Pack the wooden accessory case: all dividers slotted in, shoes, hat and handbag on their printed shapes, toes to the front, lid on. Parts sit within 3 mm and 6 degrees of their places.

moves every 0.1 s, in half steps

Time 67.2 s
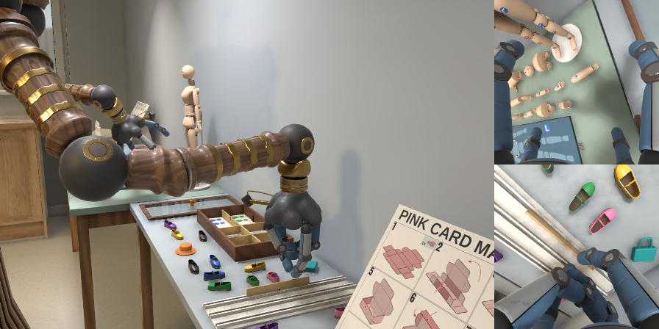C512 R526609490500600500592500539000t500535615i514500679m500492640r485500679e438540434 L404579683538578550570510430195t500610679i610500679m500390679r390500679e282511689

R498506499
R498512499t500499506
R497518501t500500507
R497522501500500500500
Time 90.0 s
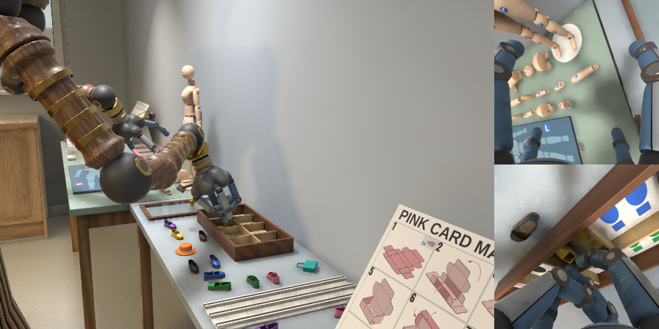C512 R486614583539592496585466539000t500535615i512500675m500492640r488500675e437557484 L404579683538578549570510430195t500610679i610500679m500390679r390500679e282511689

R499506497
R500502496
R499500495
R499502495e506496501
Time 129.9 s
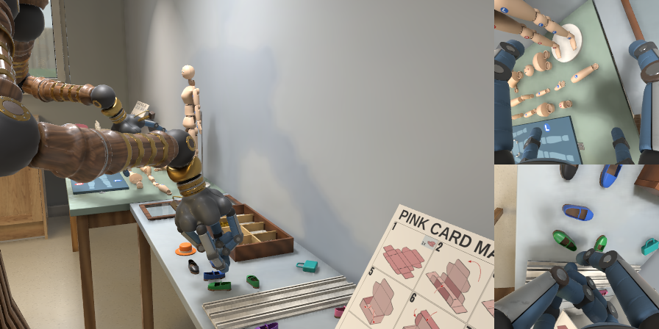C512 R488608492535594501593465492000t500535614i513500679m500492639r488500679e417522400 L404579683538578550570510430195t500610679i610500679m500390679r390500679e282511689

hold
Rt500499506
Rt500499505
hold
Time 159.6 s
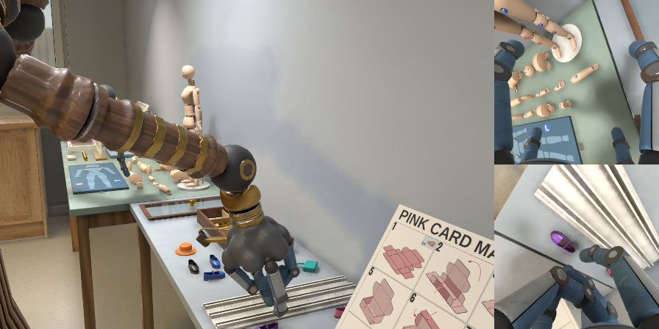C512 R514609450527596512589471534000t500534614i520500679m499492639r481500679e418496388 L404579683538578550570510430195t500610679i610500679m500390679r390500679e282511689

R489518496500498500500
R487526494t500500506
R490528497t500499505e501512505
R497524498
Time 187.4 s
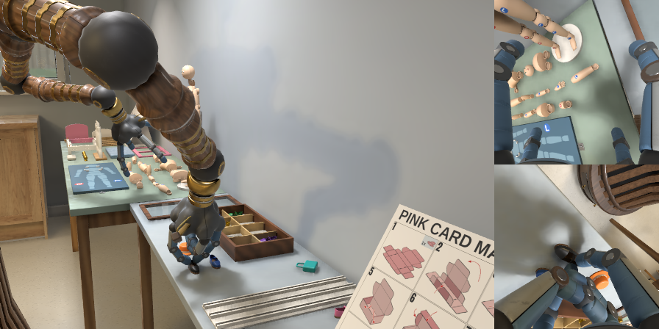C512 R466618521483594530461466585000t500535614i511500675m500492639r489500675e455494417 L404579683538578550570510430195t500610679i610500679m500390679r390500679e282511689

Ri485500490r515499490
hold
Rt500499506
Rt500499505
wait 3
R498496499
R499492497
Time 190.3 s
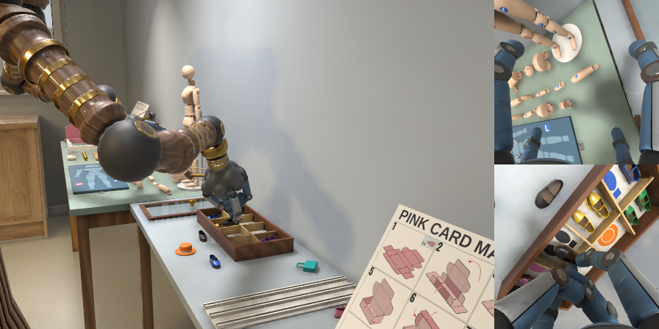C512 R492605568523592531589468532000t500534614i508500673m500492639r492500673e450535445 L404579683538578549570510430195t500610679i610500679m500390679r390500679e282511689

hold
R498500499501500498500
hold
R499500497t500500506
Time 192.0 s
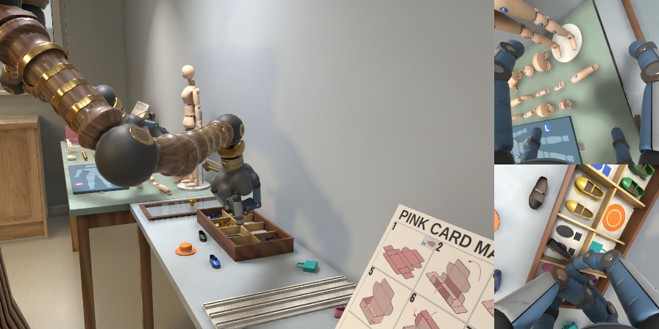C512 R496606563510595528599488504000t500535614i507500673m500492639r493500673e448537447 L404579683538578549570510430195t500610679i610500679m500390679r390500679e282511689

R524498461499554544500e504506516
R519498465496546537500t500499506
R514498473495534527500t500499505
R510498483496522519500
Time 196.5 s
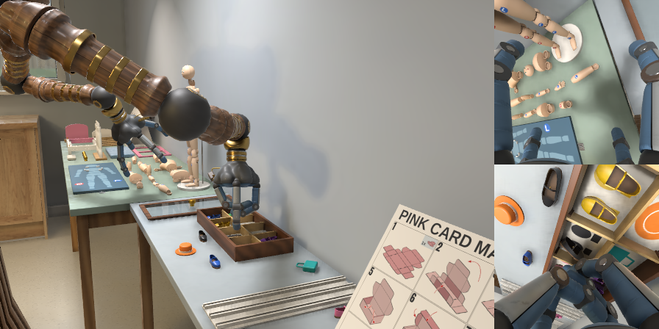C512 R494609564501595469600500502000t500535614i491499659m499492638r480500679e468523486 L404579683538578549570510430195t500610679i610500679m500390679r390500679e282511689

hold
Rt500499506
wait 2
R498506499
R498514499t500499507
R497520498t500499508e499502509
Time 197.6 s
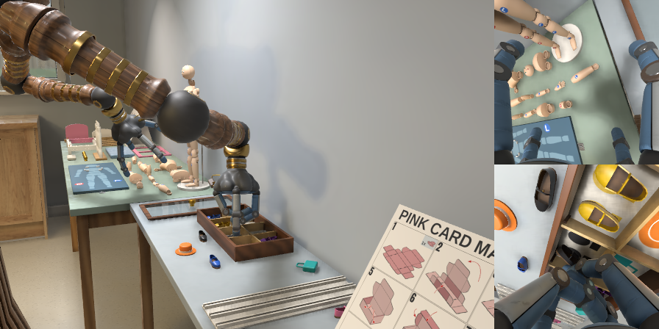C512 R493615564501595469600500502000t500535614i491499659m499492638r480499678e467524487 L404579683538578549570510430195t500610679i610500679m500390679r390500679e282511689

Rr500501501
R499502502r500502501
R500502504t500499507r500502502
R499504506r500503502
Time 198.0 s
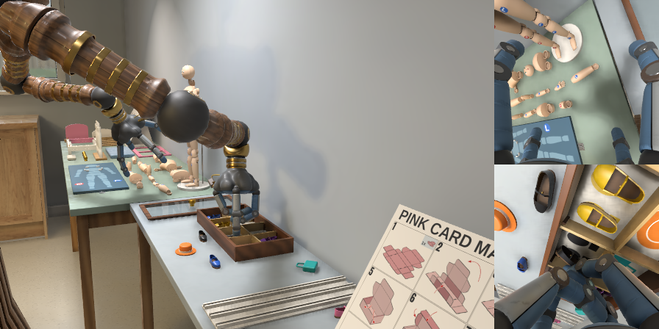C512 R493615565501595469600500502000t500535614i491499659m499492638r480500679e467524488 L404579683538578549570510430195t500610679i610500679m500390679r390500679e282511689

R499504506t500500508r500501501
R498504503r501499500
R498502499r502496499
R498496496t500499508r503494498
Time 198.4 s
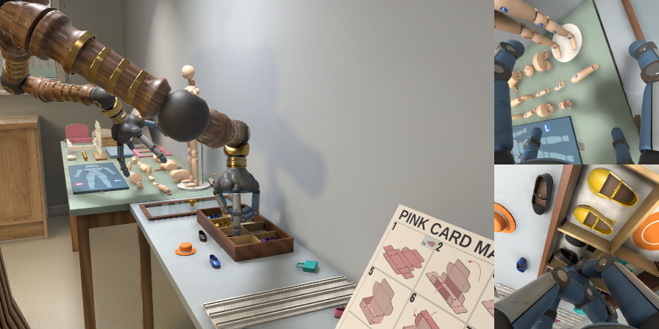C512 R493614566501595468600500502000t500535614i491499659m499492638r479501680e467524490 L404579683538578549570510430195t500610679i610500679m500390679r390500679e282511689

R498490496t500499506r505494496
R499484497
R499480497r500501499
R498486496t500499507r499503501
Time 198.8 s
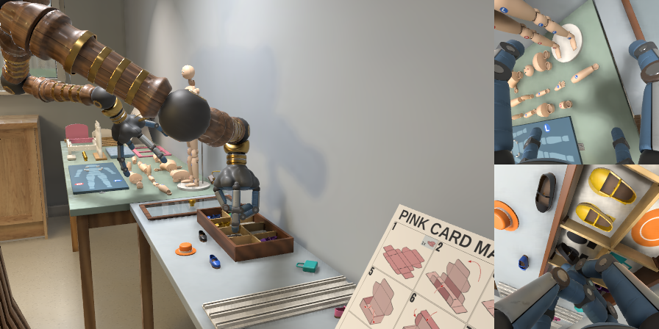C512 R493612566501595469600500502000t500535614i491499659m499492638r482496677e468524488 L404579683538578549570510430195t500610679i610500679m500390679r390500679e282511689

Rr499504501
Rt500499508
hold
hold
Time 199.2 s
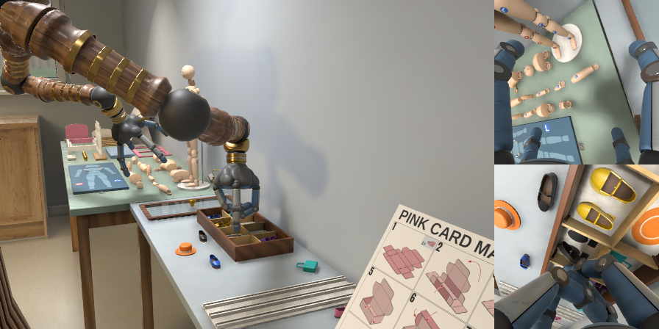C512 R493611566501595469600500502000t500535614i491499659m499492638r481500678e468524488 L404579683538578549570510430195t500610679i610500679m500390679r390500679e282511689

R501494498499498497500
R501490498498496492500t500499506
R504492498494490482500
R504498498491484476500
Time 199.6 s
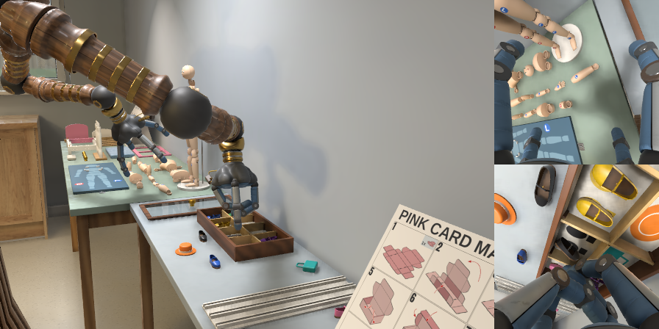C512 R495610566511593466599491508000t500535614i491499659m499492638r481500678e469522489 L404579683538578550570510430195t500610679i610500679m500390679r390500679e282511689

R507500497489484475500t500499507e509484517
R507504497490486478500
R504512498495490485500t500499508
R499522497497496493500
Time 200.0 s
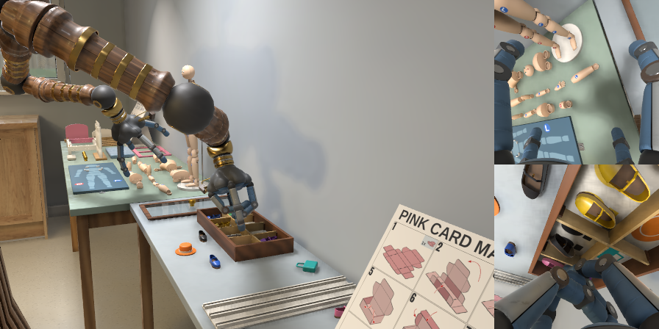C512 R496612565527589463596478517000t500535614i491499659m498492638r481500678e470521491 L404579683538578549570510430195t500610679i610500679m500390679r390500679e282511689

R500524496
R501520498i488501487
R501512498t500499506
R501506498i488501487
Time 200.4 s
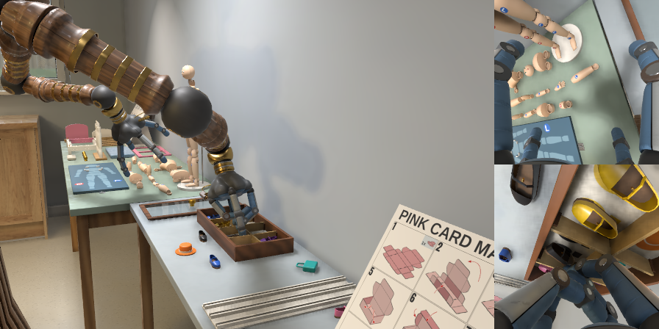C512 R497616565527588462596478517000t500535614i491499659m498492638r481500678e468523493 L404579683538578549570510430195t500610679i610500679m500390679r390500679e282511689

Rr499500501
R498500499t500499507r499499501
R498500503r498498501
R497500505t500500508r498497501
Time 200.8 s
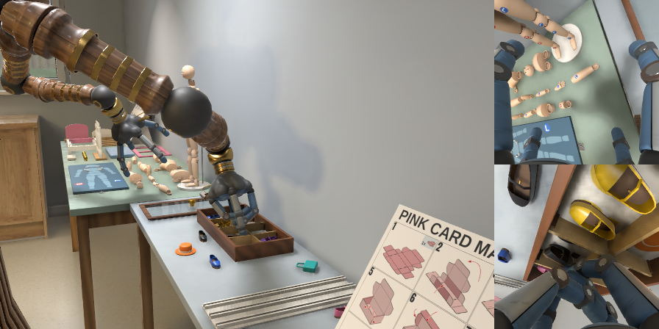C512 R497616566527588462596478518000t500535614i491499659m498492638r479501679e468523493 L404579683538578549570510430195t500610679i610500679m500390679r390500679e282511689

R497498505r499496501
R497498505t500499508r501495501
Rr503495499
R498498499t500499506r507496497
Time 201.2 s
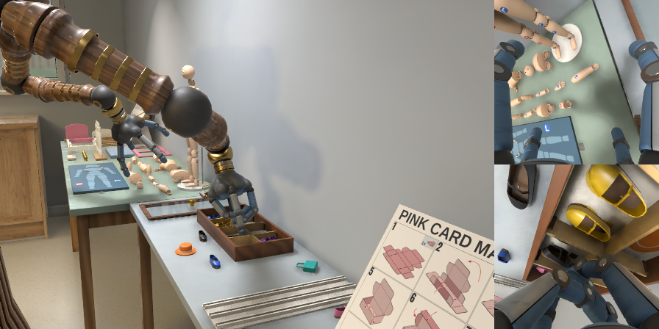C512 R497616567527588462596478518000t500535614i491499659m498492638r477499681e468523495 L404579683538578549570510430195t500610679i610500679m500390679r390500679e282511689

R498492496r509497494
R496488495r510498494e507490497
R498482496t500499507r504501497
R497480498r499503500
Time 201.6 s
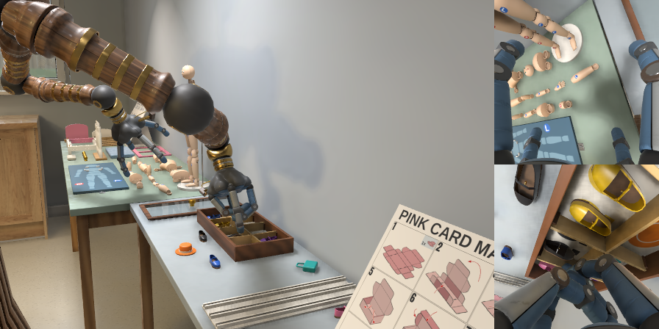C512 R496613567527588462596478518000t500535614i491499659m498492638r483497677e469521494 L404579683538578549570510430195t500610679i610500679m500390679r390500679e282511689

Rt500499508r498503501
R499496497r498502501
Rr499501501
hold
Rt500499506i504501506r507500499
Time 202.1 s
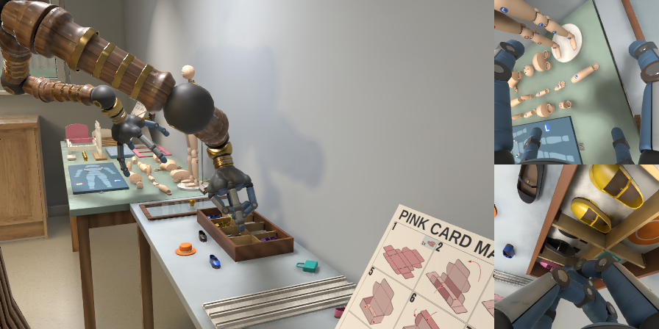C512 R496612567527589462596478518000t500535614i491499659m498492638r480500679e470521494 L404579683538578549570510430195t500610679i610500679m500390679r390500679e282511689

Ri513501511r516500491
Ri514501511r516500491
Rt500499506i515500510r516500491
Rt500500507i515500509r515500490
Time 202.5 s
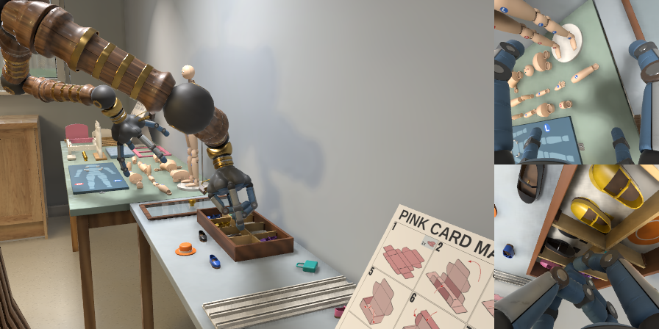C512 R496612567527589462596478518000t500535614i506500672m499492639r490500674e470521494 L404579683538578549570510430195t500610679i610500679m500390679r390500679e282511689

Rt500500508i514500507r515500490
Rr514500489
Ri504500502r513500489
Ri504500502r513500488
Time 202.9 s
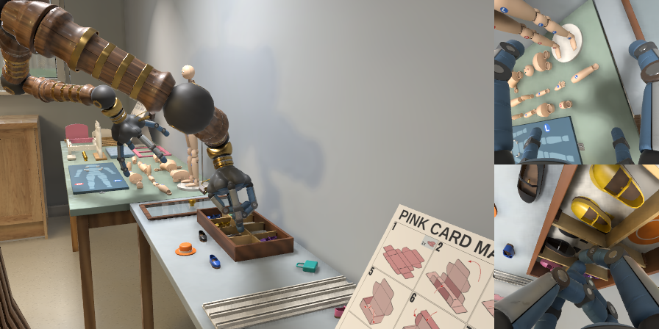C512 R496612567527589462596478517000t500535615i518500678m499492639r506500663e470521494 L404579683538578549570510430195t500610679i610500679m500390679r390500679e282511689

Rt500499506i505500503r512500488
Ri506500502r512500487
Ri506500502r512500488
Ri506500502r512501488
R498498499t500499507i507500502r512501487
R498490499t500499508i508500502
R497482498502498501500
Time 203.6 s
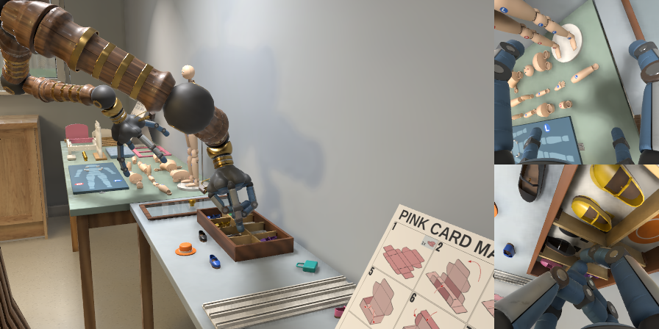C512 R496611567527589462596478518000t500535614i522500680m500492638r509499660e470520493 L404579683538578549570510430195t500610679i610500679m500390679r390500679e282511689

R487480490507496509500i504499501
R478484482512494519500i497500499r512501487
R472492474516494528500t500499506i494500498
R468498471519492530500r512501487e492508432
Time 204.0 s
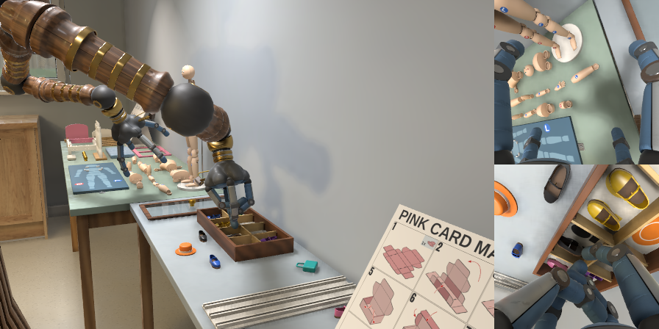C512 R493609565520593469597486520000t500535614i525500680m500492638r509499660e470521483 L404579683538578549570510430195t500610679i610500679m500390679r390500679e282511689

R474506477516492524500i496500499
R480516486511496516500t500499507
R490524494t500499508
R498524496501500503500
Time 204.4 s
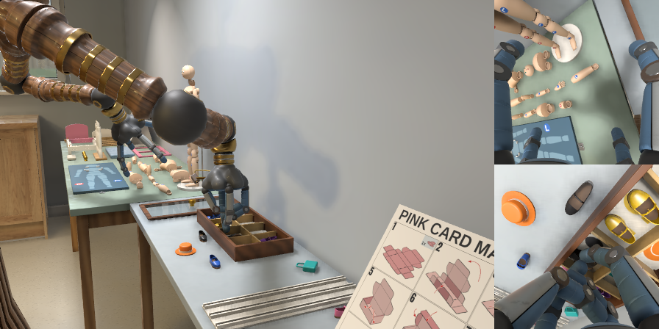C512 R487612562506598480597499523000t500535614i520500679m500492638r509499660e467524475 L404579683538578550570510430195t500610679i610500679m500390679r390500679e282511689

R498518499
R497512498t500499508
hold
R500500496t500499506
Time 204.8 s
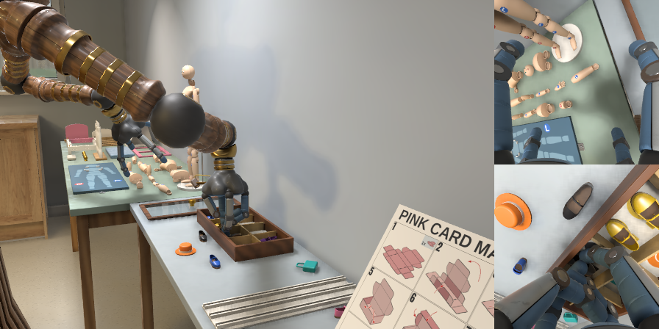C512 R487615562505598480597500523000t500535614i519500679m500492638r509499660e466525475 L404579683538578549570510430195t500610679i610500679m500390679r390500679e282511689

R501498494i501500500
R501498491
R502498489t500499507
R503498488
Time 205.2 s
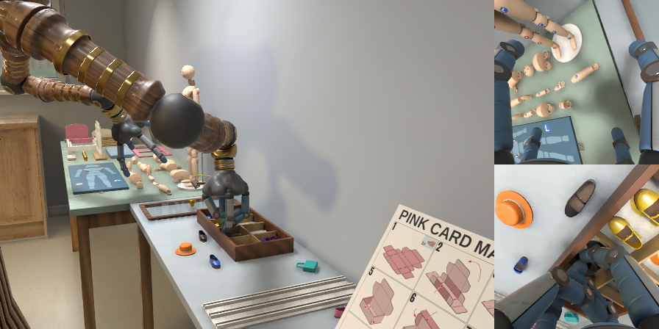C512 R487615560505598480597500524000t500535614i520500679m500492638r509499660e466525474 L404579683538578549570510430195t500610679i610500679m500390679r390500679e282511689

Rt500499508
R499496495
R499492497
R498488499
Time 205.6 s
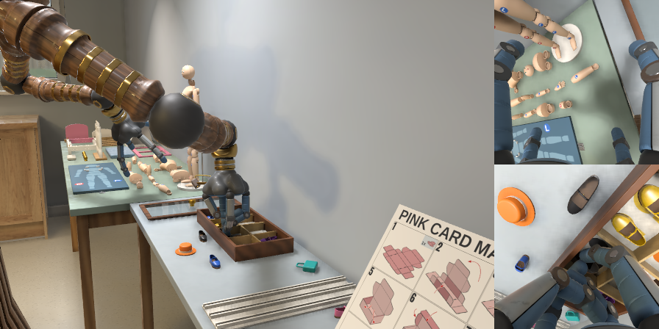C512 R488614559505598480597500523000t500535614i520500679m500492638r509499660e466525473 L404579683538578549570510430195t500610679i610500679m500390679r390500679e282511689

R498482499t500499506
R498480499
R498486499
Rt500499507e505492503
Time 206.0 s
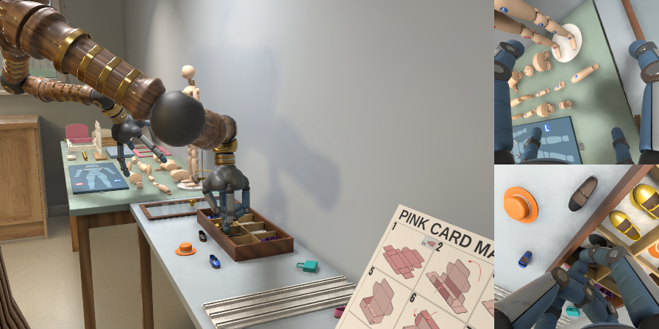C512 R488611560505598480597500523000t500535614i520500679m500492638r509499660e467524473 L404579683538578549570510430195t500610679i610500679m500390679r390500679e282511689

Rt500499508
R499500497
hold
R504498493504506500500t500499508
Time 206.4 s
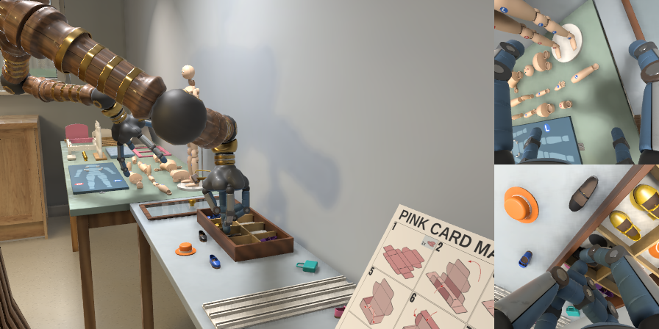C512 R488611560505598480597500523000t500535614i520500679m500492638r509499659e467523473 L404579683538578549570510430195t500610679i610500679m500390679r390500679e282511689

R511498490509514501500
R518500485513524501500t500499506
R525500478521534501500
R535498472526546504500
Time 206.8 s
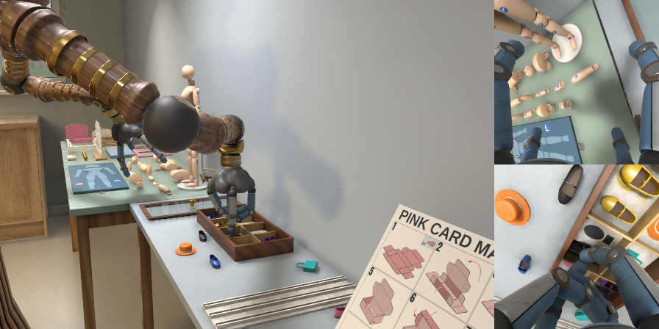C512 R492611557502599489600499506000t500535614i520500679m500492638r509499660e463527465 L404579683538578549570510430195t500610679i610500679m500390679r390500679e282511689

R539500470526552507500t500499507e462532442
R537500473526548507500t500499508e464528451
R531500476522540506500
R519500484515530507500
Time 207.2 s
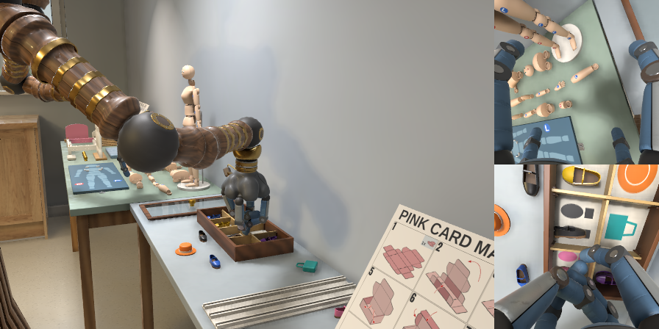C512 R500611552496600508595506470000t500535614i520500679m500492638r509499659e455533454 L404579683538578549570510430195t500610679i610500679m500390679r390500679e282511689

R513500489509518505500t500499508
R506498494503508502500
Rt500499506
hold
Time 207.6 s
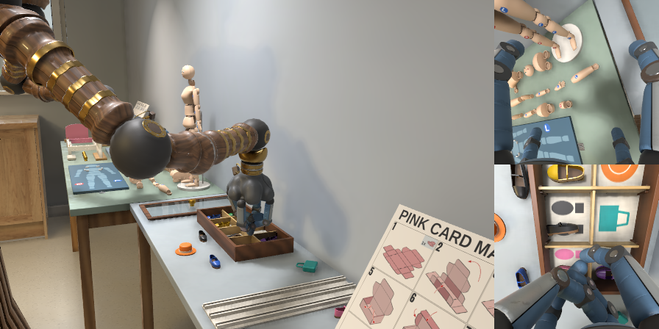C512 R501611551494599512592510462000t500535614i520500679m500492638r509499660e453535452 L404579683538578549570510430195t500610679i610500679m500390679r390500679e282511689

hold
R498496499t500499507
R498492499t500499508
R499482497
R498472496501496498500
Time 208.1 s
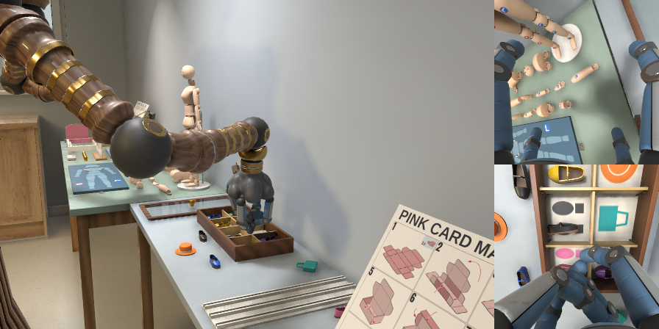C512 R501610551494599512592510463000t500535614i520500679m500492638r509499659e453535452 L404579683538578549570510430195t500610679i610500679m500390679r390500679e282511689

R498468496499486497500t500499508
R497470498499472497500e523472500
R493478503498454496500t500499506e528464503
R491490504497440493500e530464509
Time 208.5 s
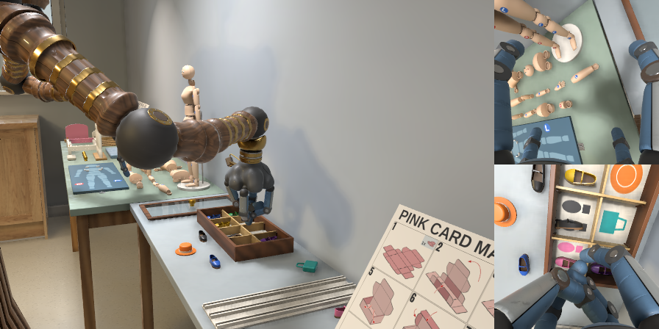C512 R501604551495599511597507478000t500535614i520500679m500492638r509499660e457529451 L404579683538578550570510430195t500610679i610500679m500390679r390500679e282511689

R490498505497430493500e529466513
R488502504496426495500t500499507e530466516
R488504504495424497500t500499508e532464521
R489504507495422497500e529466522
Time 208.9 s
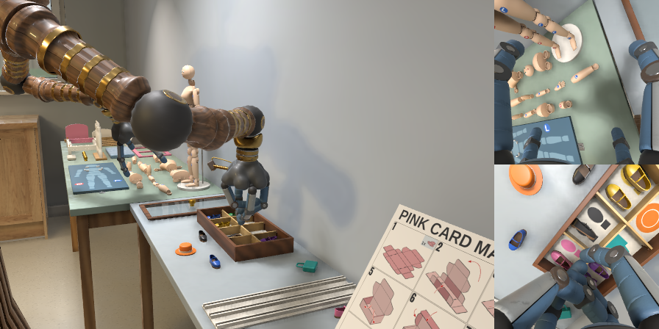C512 R499604553495600505595503531000t500535614i520500679m500492638r509499659e464522454 L404579683538578549570510430195t500610679i610500679m500390679r390500679e282511689

R489502507497424498500e528466524
R487504506496424500500t500499508e525468524
R488504504495422501500e524468526
R487504506496422502500t500499506e524470531
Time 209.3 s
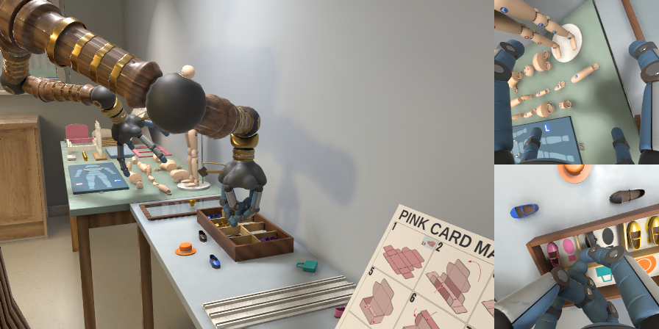C512 R496605554495600498561505579000t500535614i520500679m500492638r509499660e469514459 L404579683538578550570510430195t500610679i610500679m500390679r390500679e282511689

R489502507496424502500e522472530
R489504507495424504500e521472531
R489504507496422507500t500499507e519474535
R488504504495424509500t500499508e515476533
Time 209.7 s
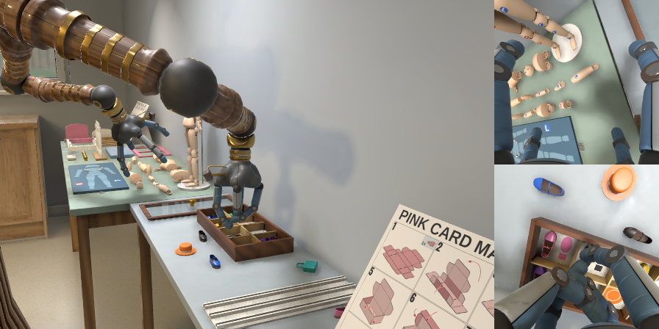C512 R494606556495600492506509599000t500535614i520500679m500492638r509499659e474508465 L404579683538578549570510430195t500610679i610500679m500390679r390500679e282511689

R488504504495424509500e514476534
R487504506497424510500e515478537
R489502507496424511500t500499508e513480536
R490504505496424511500r512501487e512480538
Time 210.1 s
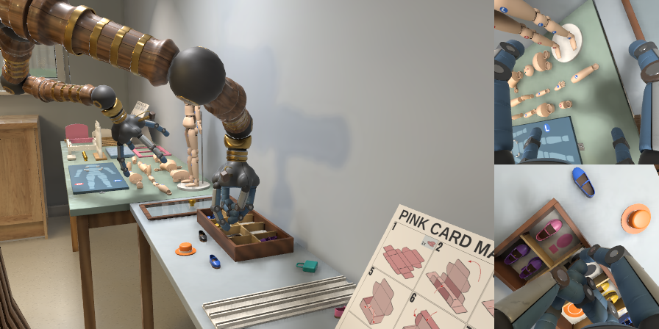C512 R491608558495599485449510585000t500535614i520500679m500492638r509499659e477503472 L404579683538578549570510430195t500610679i610500679m500390679r390500679e282511689

R489504507496424514500t500499506
R487504506496424514500r512501487
R487504506495424516500
R488504504495424516500t500499507e507484542
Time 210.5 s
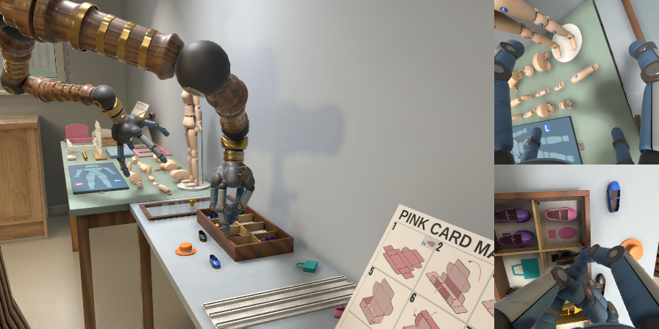C512 R489609559495598479409505542000t500535614i520500679m500492638r509499659e479500480 L404579683538578550570510430195t500610679i610500679m500390679r390500679e282511689

R489504507496424519500t500499508e506484541
R489502507496426519500e504488540
R488504504496434519500e503490534
R491502504495446516500t500499508
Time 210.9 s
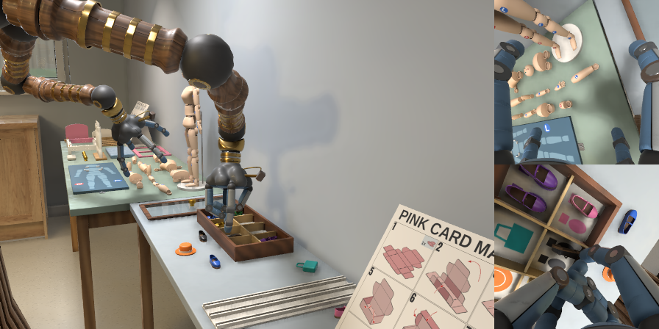C512 R487610561496596472401491486000t500535614i520500679m500492638r510499659e480496488 L404579683538578550570510430195t500610679i610500679m500390679r390500679e282511689

R495500501497462512500
R496500500499476506500t500499506
R497500498501488503500
hold
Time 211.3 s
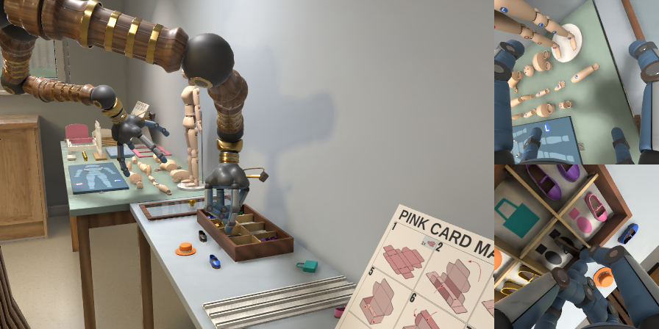C512 R486610562496595469410483460000t500535614i520500679m500492638r510499659e480496490 L404579683538578549570510430195t500610679i610500679m500390679r390500679e282511689

R499498497500500500500t500499507
Rt500499508
R499500497
R501506498
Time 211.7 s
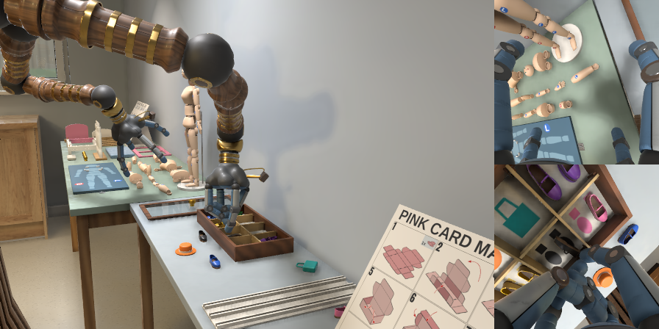C512 R486611562496595469410483460000t500535614i520500679m500492638r510499659e480496490 L404579683538578549570510430195t500610679i610500679m500390679r390500679e282511689

R500512500t500499508
R498518499
R498522499t500499506
R497520498
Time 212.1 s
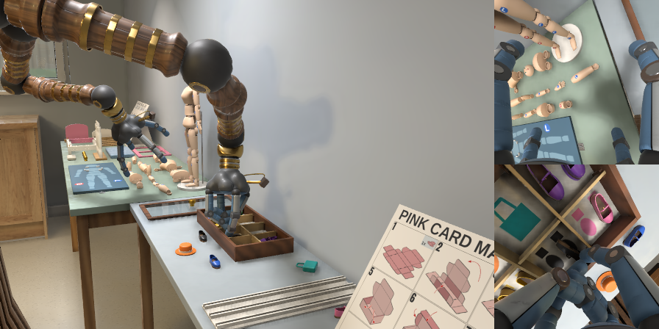C512 R486614562495595469410483461000t500535614i520500679m500492638r510499659e479499492 L404579683538578549570510430195t500610679i610500679m500390679r390500679e282511689

R498512496
R499504497t500499507
Rt500499508
R497500501i500499501
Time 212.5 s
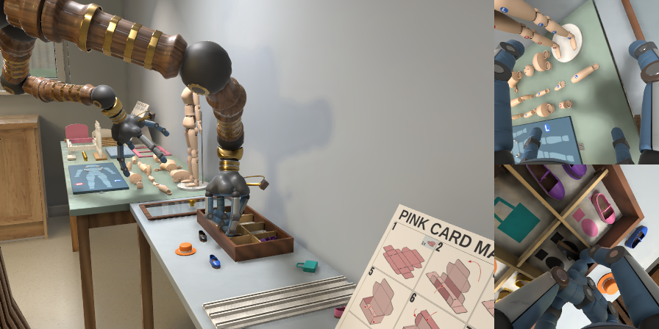C512 R486616562496595469410483461000t500535614i520501678m500492638r510499659e479500492 L404579683538578549570510430195t500610679i610500679m500390679r390500679e282511689

R496500502i500498501
R495500504t500499508i500498502
R496502507i499497501
R495502509t500499507i498496500
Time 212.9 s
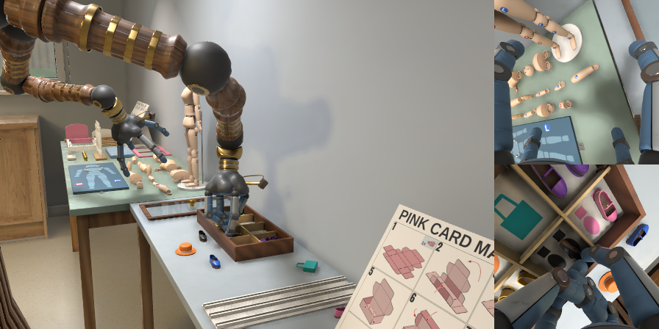C512 R485616563496595469410483461000t500535614i521501681m500492638r510499659e479500493 L404579683538578549570510430195t500610679i610500679m500390679r390500679e282511689

R495502509t500499506i496495498
R496504507i494494496
R496504507t500499507
R495502504t500499508i491494495
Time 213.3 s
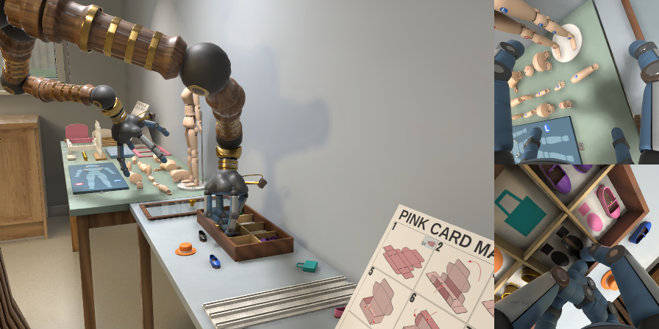C512 R485616565496595469410483461000t500535614i521498679m500492638r510499659e478500495 L404579683538578549570510430195t500610679i610500679m500390679r390500679e282511689

R497500501i489496493
R500494500i490498494
R501486498t500499508i494502497
R500482496i499503501e504486500
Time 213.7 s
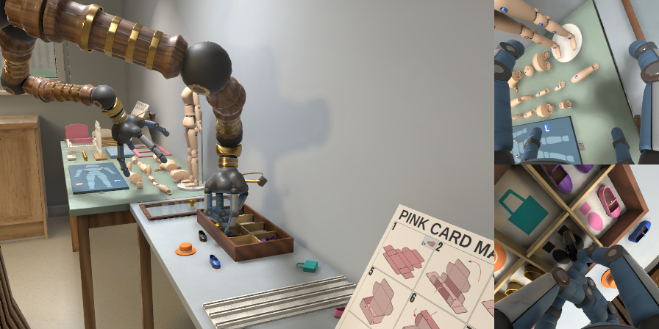C512 R485615565496595469410483461000t500535614i518497677m500492638r510499659e479500494 L404579683538578549570510430195t500610679i610500679m500390679r390500679e282511689

R500482496t500499506i501503501
R499486497i501502501
hold
Rt500499507i501501500
Rt500499508
